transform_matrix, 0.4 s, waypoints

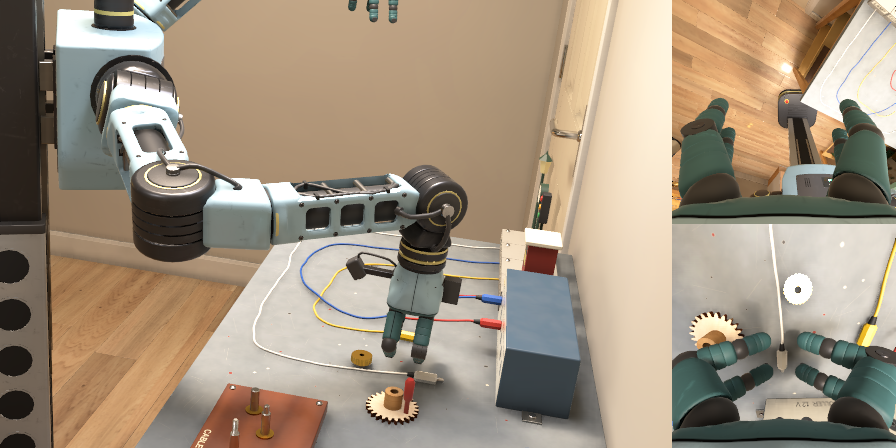R 390 -519 27, -3 2 -100, 46 89 0, 22, tips 19 -19 109, 19 19 109, -19 19 109, -19 -19 109. L 530 153 376, 0 0 -100, 0 -100 0, 112, tips 19 66 131, 19 -66 131, -19 -66 131, -19 66 131. Base. Camera -19 -1430 582, 29 89 -36, 96 -28 9
right matrix: -0.886 0.463 -0.029 0.390 0.463 0.886 0.017 -0.519 0.034 0.001 -0.999 0.027; gripper: 0.022; thumb: 0.019 -0.019 0.109; index: 0.019 0.019 0.109; middle: -0.019 0.019 0.109; ring: -0.019 -0.019 0.109
left matrix: 1.000 0.001 -0.001 0.530 0.001 -1.000 0.002 0.153 -0.001 -0.002 -1.000 0.376; gripper: 0.112; thumb: 0.019 0.066 0.131; index: 0.019 -0.066 0.131; middle: -0.019 -0.066 0.131; ring: -0.019 0.066 0.131
base: 0.000 0.000 0.000

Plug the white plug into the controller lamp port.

right matrix: -0.886 0.464 -0.029 0.395 0.463 0.886 0.016 -0.524 0.033 0.001 -0.999 -0.010; thumb: 0.019 -0.018 0.109
left matrix: 1.000 0.001 0.000 0.530 0.001 -1.000 0.001 0.152 0.000 -0.001 -1.000 0.376
